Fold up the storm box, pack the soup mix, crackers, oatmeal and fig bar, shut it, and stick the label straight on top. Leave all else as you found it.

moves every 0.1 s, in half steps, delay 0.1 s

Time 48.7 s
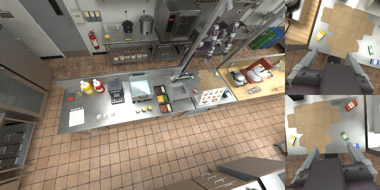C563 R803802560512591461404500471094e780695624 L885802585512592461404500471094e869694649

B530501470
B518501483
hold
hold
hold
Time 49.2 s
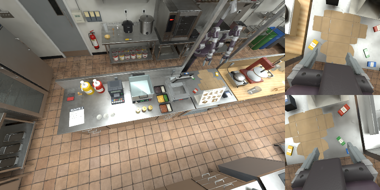C563 R797802548509591460402500480094e780695615 L881802565508592461402500480094e871693631

hold
hold
hold
hold
hold
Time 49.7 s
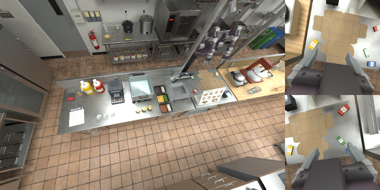C563 R797802549509591460402500480094e780695614 L881802566508591460402500480094e871694631

hold
hold
hold
B504495501
B510487502
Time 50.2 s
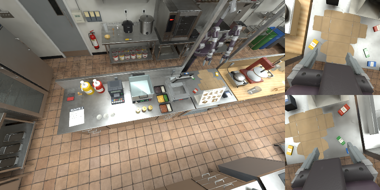C563 R797802549509591460402500480094e780695614 L880802566508591460402500480094e871694631

B513482502
B510487501
hold
hold
hold
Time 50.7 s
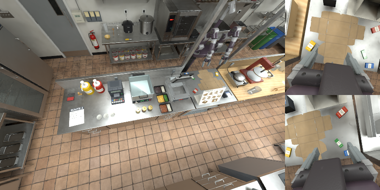C563 R791803542509591461402501479094e776695609 L875802559509592461402501479094e866694626

hold
hold
hold
hold
hold
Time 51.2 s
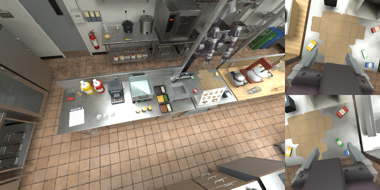C563 R794802544509591460402500479094e776695609 L877802562508591460402500479094e866694626

hold
hold
R499522504506492504500 L516530492508500504500
R492550503511482507496 L532564476516500505500
R490576495515478507500 L549596458519498506500
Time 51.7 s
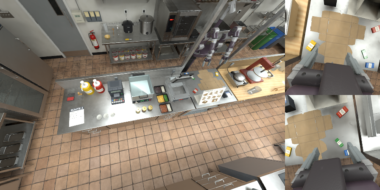C563 R793803544509592461403500477094e777696607 L877804561507592462402499479094e867694622

R487590494515478507496 L560616448520498508500
R486604496513480508500 L570630446520498508500
R484612501513480508496 L574636449519500506500
R482618504513478508500 L570630453516500505500
R480622505513478508495 L565622454517498507500
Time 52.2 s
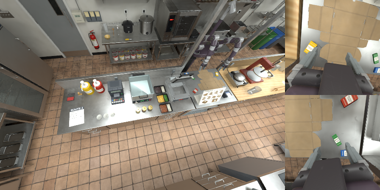C563 R790828542508597476409498459082e779710588 L893834548501598480402496478094e882716591

R480620503513478508500 L552602461517498507500
R481616500513478508496 L540580469516498505500
R482608502513478508500 L524544483
R484596501513480508496 L508514497502500499500
R486578503511480509500e509564423 L499496503499500498500e501502502
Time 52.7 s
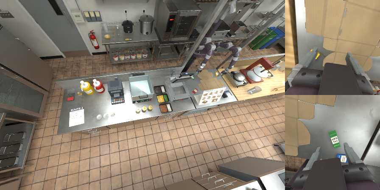C563 R785860543504600491419499441073e780736570 L905859539495600495403494476094e893742577

R489560504511480509496e510554437 L499496503
R492534503e507532464 Le500504500
R498510501501496502500
hold
hold
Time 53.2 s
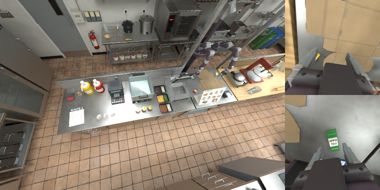C563 R783873543500600500427500432065e781747558 L905858539496600495403495476094e892742577

R498498501
hold
hold
hold
R499498503 L499498503
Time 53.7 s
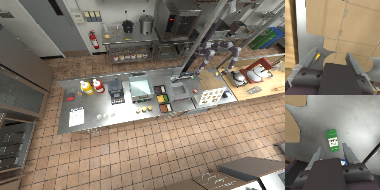C563 R783873543500600500427500432065e781747558 L905858539496600495403495476094e892742577

R499496504 L498496505
hold
R499498503
hold
hold
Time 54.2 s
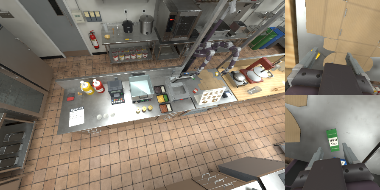C563 R783873543500600499427500432065e781746558 L905858539496600495403495476094e892742577

R497538499500498500500
R495574498502496499500
R496574499
R497548499
R499522503
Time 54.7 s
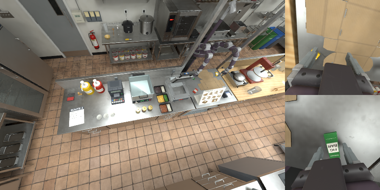C563 R783885542500600501428501430065e781757555 L905858539496600495403495476094e892742577

hold
hold
hold
R500498500500500500494
hold
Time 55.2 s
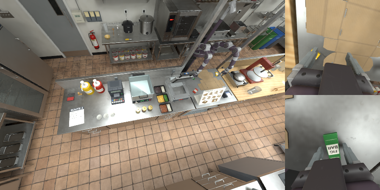C563 R782887543500600500428500430065e781760554 L905858539496600495403495476094e892742577

R498498501500500500494
hold
R499498503498500501494
hold
R501500502500500500494
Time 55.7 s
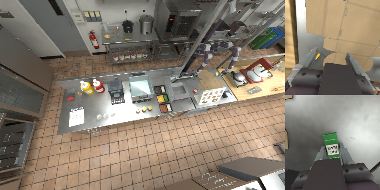C563 R782887543500600500428500430047e781760554 L905858539496600495403495476094e892742577

hold
R499498503500500500494
R499498503
hold
hold
R500498500500500500494
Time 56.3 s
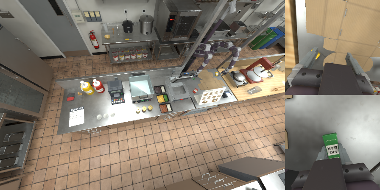C563 R782887543500600500428500430040e781760554 L905858539496600495403495476094e892742577

hold
R499498503
R499494503
R497468497
R492446488
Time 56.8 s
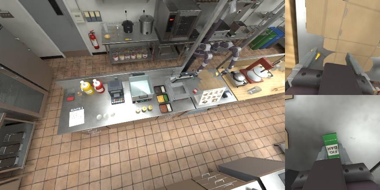C563 R782886543500600501428500430039e781760554 L905858539496600495403495476094e892742577

R479456465
R467482440
R451498413
R443498395
R439498390
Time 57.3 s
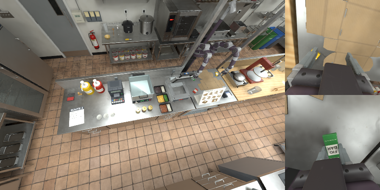C563 R775879527500600501428501430039e775756553 L905858539496600495403495476094e892742577

R440496394
R447496406
R459500423
R475520452
R488536477
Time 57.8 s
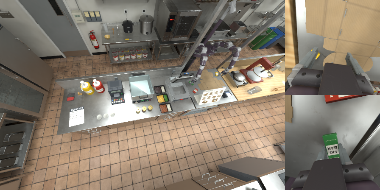C563 R762880503500600501428501430039e766768548 L905858539496600495403495476094e892742577

R496536493
R500522500
R501510504
R501502504498500501521
hold
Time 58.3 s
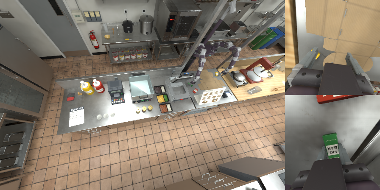C563 R761887501500600500428500430044e765777548 L905858539496600495403495476094e892742577

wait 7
R501498504
hold
hold
hold
R499472503
R499446503
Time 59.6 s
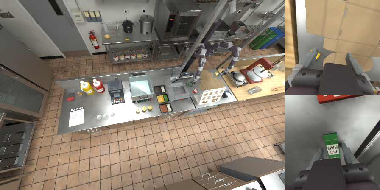C563 R761887501500600500428500430060e765777548 L905858539496600495403495476094e892742577

R500428500
R506430504502502499500
R529440511501510497500
R560456520501518497506
R590466528501522497500
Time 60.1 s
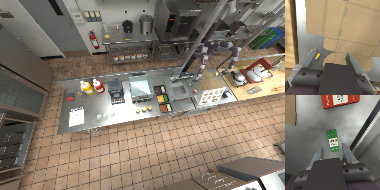C563 R763872502500600500426500433060e766762549 L905858539496600495403495476094e892742577

R613468533501524496510
R632470539501524496500
R642472544501524496505
R647472547501524496500
R645476545501524496506
